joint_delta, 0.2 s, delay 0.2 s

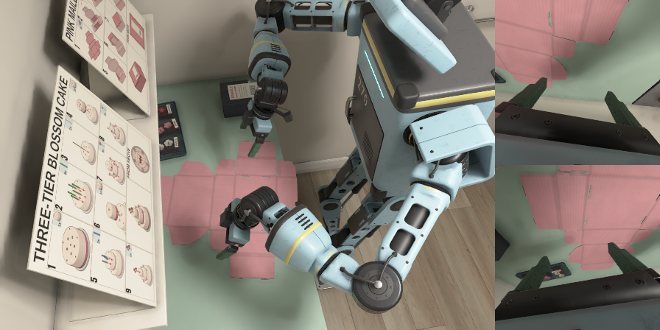R joints 87 28 -95 116 58 -81 85, 415 -63 159, 35 7 -94, -12 99 3, 110. L joints 73 53 -75 107 55 -70 47, 516 264 162, 46 -7 -89, 15 99 0, 110. Torso joints 519. Base. Camera 492 732 1184, -5 -56 -83, -99 10 0

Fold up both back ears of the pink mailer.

R396521610482389404513500 L499500500499500501500500
